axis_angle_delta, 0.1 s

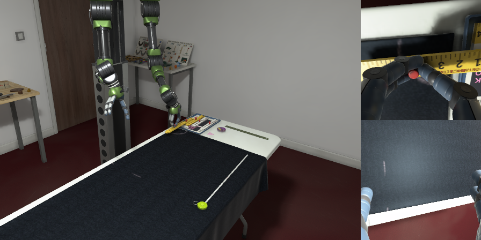R 520 -532 335, 47 -40 -79, 0 -89 46, 126, tips 0 -75 146, 12 74 147, -12 74 147. L 458 47 62, 1 1 -100, 16 99 2, 0, tips 0 4 145, 12 -5 146, -12 -19 147. Base. Camera 1543 -1458 903, -52 75 -40, 81 58 3

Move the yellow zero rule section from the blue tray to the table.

right position: 0.0 0.0 0.0; index: 0.0 0.0 0.0
left position: -0.2 -1.1 -0.4; rotation: 0.23 -0.64 -0.74 0.7; thumb: 0.0 -0.4 -0.2; index: 0.0 0.1 0.0; middle: 0.0 0.6 -0.2
base: 0.0 0.0 0.0
